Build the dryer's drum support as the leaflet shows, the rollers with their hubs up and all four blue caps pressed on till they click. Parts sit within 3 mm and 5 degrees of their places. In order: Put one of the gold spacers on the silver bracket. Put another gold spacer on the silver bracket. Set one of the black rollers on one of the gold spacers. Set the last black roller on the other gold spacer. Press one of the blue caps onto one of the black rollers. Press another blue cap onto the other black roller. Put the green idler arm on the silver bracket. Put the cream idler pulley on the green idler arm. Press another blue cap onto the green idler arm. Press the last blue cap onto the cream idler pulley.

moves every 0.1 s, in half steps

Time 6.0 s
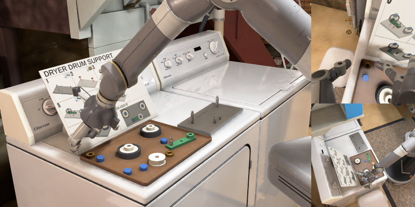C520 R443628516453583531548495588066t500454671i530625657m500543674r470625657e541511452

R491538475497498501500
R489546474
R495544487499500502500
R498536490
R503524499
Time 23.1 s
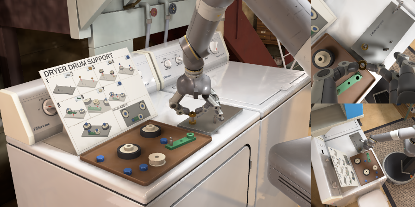C520 R531626561502593537600497503018t500477658i530595676m500518661r470595676e548506459

R547494589499492502500
R549492590502492501500
R550492588502494501500
R548492587502494501500
R549492590502492501500
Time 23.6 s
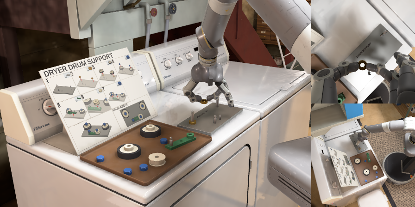C520 R545623588499593537600497510018t500477658i530595676m500518661r470595676e555508479

R549492590499492502500
R547494589499494502500
R546498587502494501500
R544502581502492501500
R534514562502494501500
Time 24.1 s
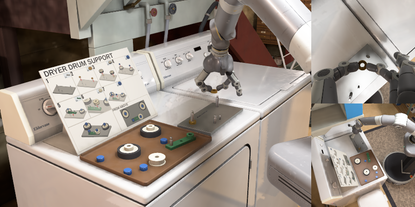C520 R557621611497593537599497516018t500477658i530595676m500518661r470595676e563515499

R522526540502496501500
R507520518
R502508505502498501500
hold
hold
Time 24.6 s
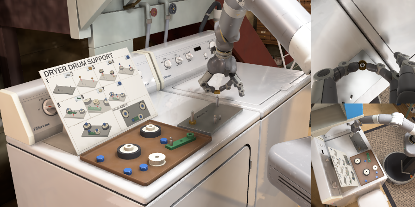C520 R561625618495593537598498519018t500477658i530595676m500518661r470595676e565518504

hold
hold
hold
R498502499
hold
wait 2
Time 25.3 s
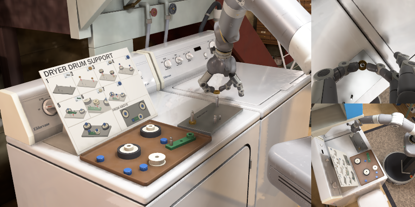C520 R561625618495593537598498519018t500477658i530595676m500518661r470595676e565518504

R504508495
R506516492
R505520493
R503522497
R500522500
